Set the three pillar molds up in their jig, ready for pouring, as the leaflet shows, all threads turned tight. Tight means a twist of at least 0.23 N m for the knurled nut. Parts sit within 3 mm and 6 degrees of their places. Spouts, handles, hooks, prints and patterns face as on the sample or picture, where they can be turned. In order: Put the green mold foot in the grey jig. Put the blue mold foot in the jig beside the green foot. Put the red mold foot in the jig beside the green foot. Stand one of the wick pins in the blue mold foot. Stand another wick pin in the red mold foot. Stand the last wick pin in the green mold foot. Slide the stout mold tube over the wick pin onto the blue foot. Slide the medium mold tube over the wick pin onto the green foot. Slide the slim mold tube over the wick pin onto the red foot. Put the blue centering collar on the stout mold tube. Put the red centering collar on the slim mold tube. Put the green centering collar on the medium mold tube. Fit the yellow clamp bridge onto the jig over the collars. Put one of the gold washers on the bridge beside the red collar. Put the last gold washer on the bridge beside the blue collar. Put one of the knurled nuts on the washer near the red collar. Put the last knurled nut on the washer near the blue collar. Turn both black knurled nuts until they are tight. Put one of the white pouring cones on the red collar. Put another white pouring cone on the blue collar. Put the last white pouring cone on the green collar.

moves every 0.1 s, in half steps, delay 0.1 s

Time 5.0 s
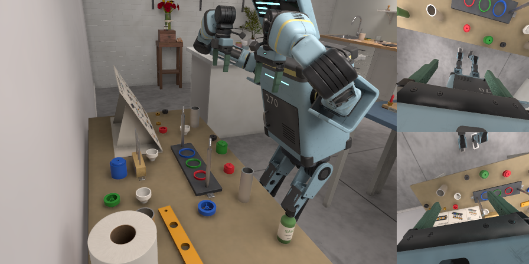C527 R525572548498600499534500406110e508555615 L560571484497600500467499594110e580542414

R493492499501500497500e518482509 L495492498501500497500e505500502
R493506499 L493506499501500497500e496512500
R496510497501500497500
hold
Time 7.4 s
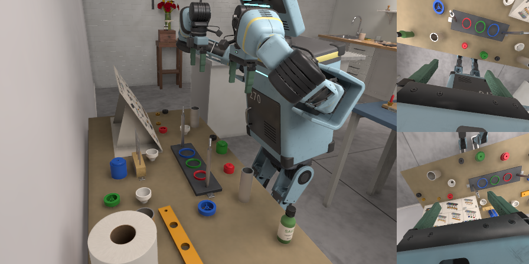C527 R500571536500600500534500406110e486552603 L535570472499600500467499594110e555542402

R492488511500512500500e510484515 L497508521500498500500e497482512
R492496517500514500500e515480526 L497526530e498478514
R492510520500518500500e517484536 L499546536500496500500
R485528525500524500500e519494544 L497568541
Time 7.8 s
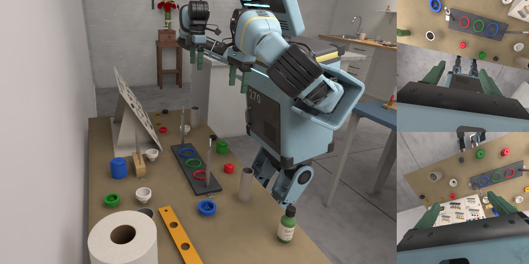C527 R498570538500600500525500403110e488549606 L534574477499600500466500594079e555539404

R481538529500530500500e521500550 L495580546500496500500
R480544532500534500500e527496552 L495586551500496500500
R481544534500534500500e526500550 L496588553502496499500
R481544534498534501500 L496588553502494499500
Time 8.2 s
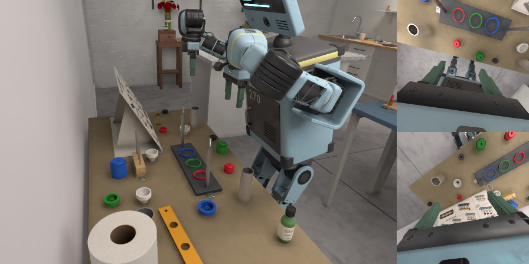C527 R494579545500600501502501400110e493548617 L533591487499600500463500593079e546543410

R480546532500534500500 L495590551e450550544
R478546533500534500500 L495586551501496502500e453554546
R479546534500534500500 L495588551500496500500
R482542533500532500500 L495586551500494500500
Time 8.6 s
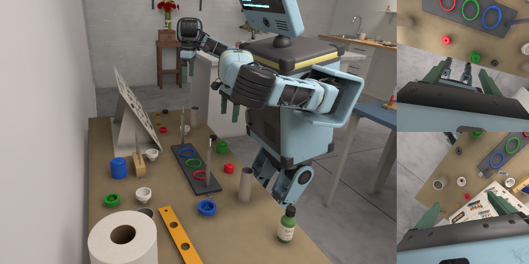C527 R490589552500600500476500403110e496553626 L532611498500600500459500591079e536553420

R483540530500530500500 L495588551
R486532522500524500500 L494584549503496501500
R490522516500516500500 L495578546503496501500
L497560535500496500500
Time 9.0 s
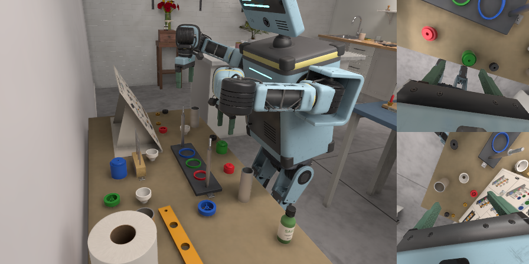C527 R486597558500600500456500410110e500559633 L530633510500600500456500590079e527567434

R499502503501502502500 L498542523
R500500500 L499520512
R500500500500500500500 L502506504
hold
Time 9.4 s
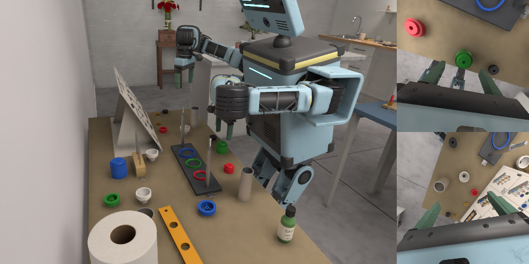C527 R486598558500600500455500410110e500559633 L530638514500600500455500589079e525571438

hold
L498520501
L496542502501500502500
L496554502
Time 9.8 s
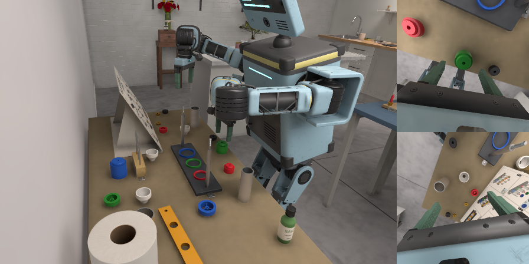C527 R486598558500600500455500410110e500559633 L529643514499600500455500589079e525574438

L498554501e500526509
L501546502
L500532500
L500516500
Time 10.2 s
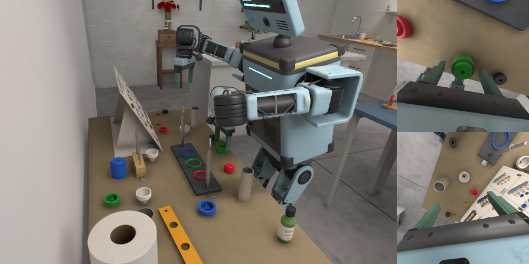C527 R486597558500600500456500410110e500559633 L529652514499600500455500589079e525578440

hold
L500500500
L500500500498500501500
hold
hold
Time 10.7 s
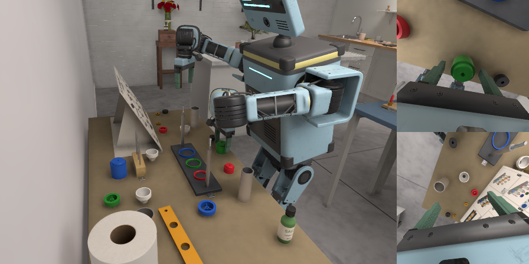C527 R486597558500600500456500410110e500559633 L529653514499600499455500589079e525579440

L500500500500500500465
hold
hold
hold
